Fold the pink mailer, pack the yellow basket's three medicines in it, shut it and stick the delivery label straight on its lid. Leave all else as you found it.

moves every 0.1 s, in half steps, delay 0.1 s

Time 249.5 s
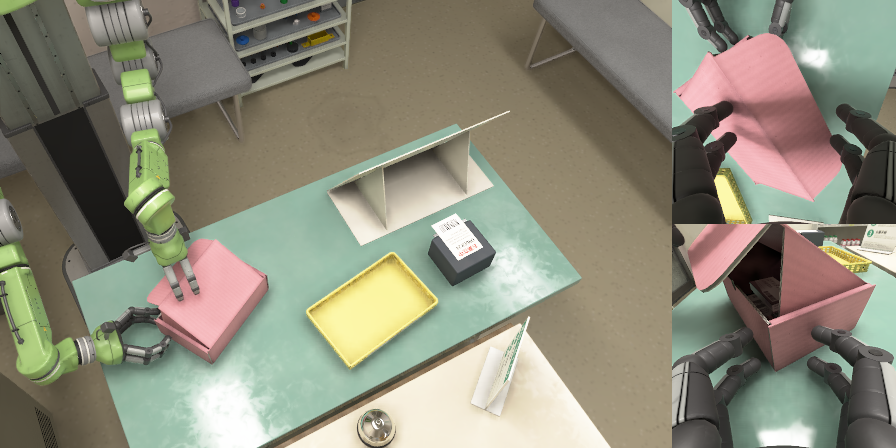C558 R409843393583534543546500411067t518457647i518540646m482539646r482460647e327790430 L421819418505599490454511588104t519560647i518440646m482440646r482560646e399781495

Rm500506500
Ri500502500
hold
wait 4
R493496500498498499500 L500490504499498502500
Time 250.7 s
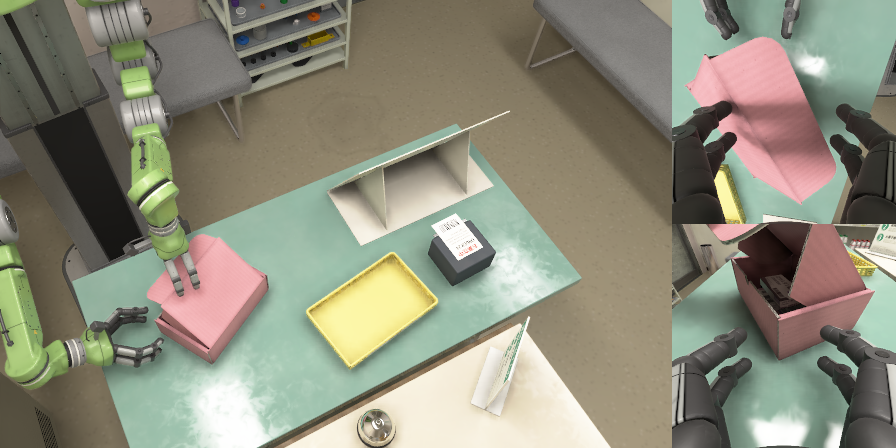C558 R401840392578540548556491418073t518456647i518545647m482545646r482455647e325788429 L422810418497599488446509584104t519560647i518440647m482440646r482560646e401774495

R448468527464460501500 L552458516491468537500e543482499
R457468542461458502500e493492526 L560474516490466539500e548492502
R462470549460456503500 L560484516489466540500
R463472552460456503500 L560490514492464540500
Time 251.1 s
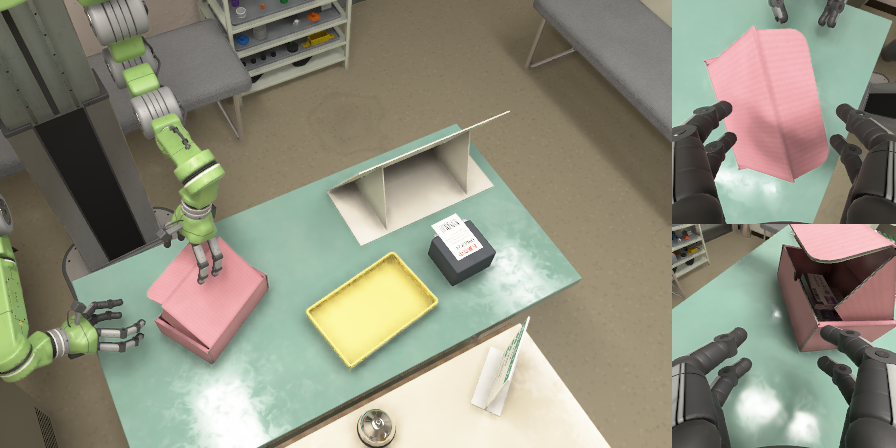C558 R390834399562555555576472442073t518456647i518545647m482545646r482455647e322786435 L433804420474594478427496568104t519560647i518440647m482440646r482560646e410772496

R467468550460454503500 L559494508490464539500
R473472551461454502500 L556504504490464539500
R485474550461454502500 L557514500490466539500
R500478549461456502500 L559520497490466539500
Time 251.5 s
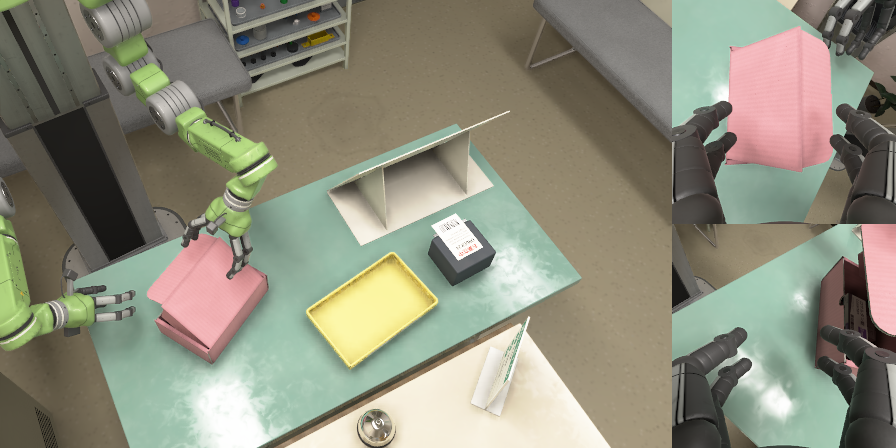C558 R384829409544572553590461478073t518456647i518545647m482545646r482455647e322784444 L445804421456582463416477549104t519560647i518440647m482440646r482560646e420770497

R515482547460456503500 L558526494490464539500
R529486549460456503500 L555530492490464539500
R539486548461456502500 L551534490488464538500
R543488548461456502500 L543540487488464538500e528532508
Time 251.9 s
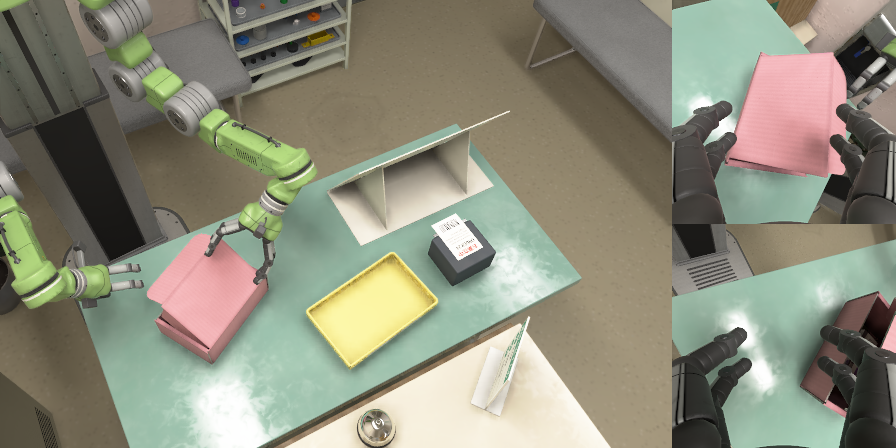C558 R389826418528587541591463518073t518456647i518545647m482545646r482455647e325785452 L457809418446564445416454529104t519560647i518440647m482440646r482560646e428773499

R546488547461456502500 L527552484491464537500
R546490547461458502500 L512560481491466534500
R547488546461458502500e525498528 L497556482492472528500
R546492547461458502500 L490548486493478522500
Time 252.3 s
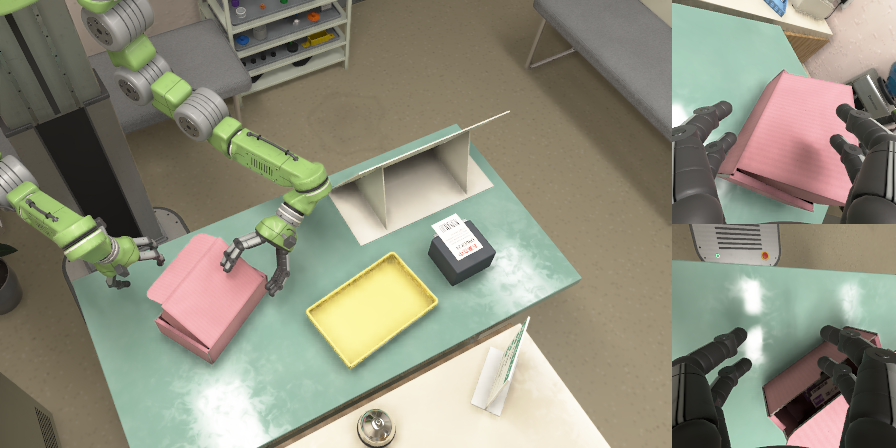C558 R399824427516596521580475554073t518456647i518545647m482545646r482455647e330787457 L461820414447546429425435514104t519560647i518440647m482440646r482560646e430780501

R544490546460458501500 L491528492
R542490545462460500500 L494510499
R538490540467464500500
R530494531474470500500
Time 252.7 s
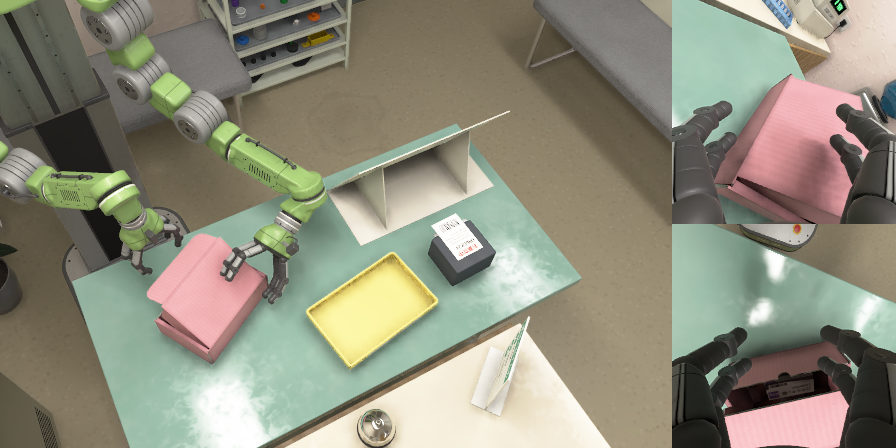C558 R409823435512599498561494579073t518456647i518545647m482545646r482455647e335789463 L461824413448543426428432511104t519560647i518440647m482440646r482560646e429782501

R515496517486484500500
L496498500
hold
hold
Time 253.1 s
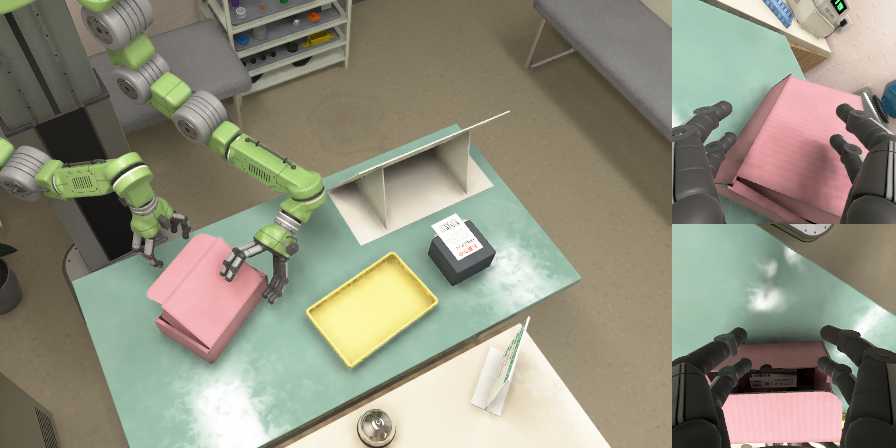C558 R411822437512599492555500584073t518456647i518545647m482545646r482455647e336790465 L460824413448543426427432511104t519560647i518440647m482440646r482560646e429783501

hold
hold
R496500500 L497496501
L496496500
hold
